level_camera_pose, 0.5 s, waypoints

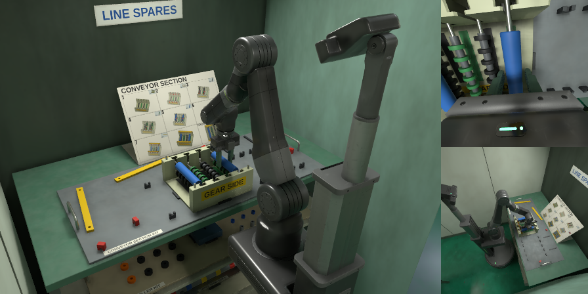R 27 781 1281, 0 100 0, 84 0 55, 42. Base. Camera 873, 1 49 87, 100 -1 0
R507695570500600500584500555042 B500500500

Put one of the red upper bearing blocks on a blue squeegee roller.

R506691571500600501583500556036
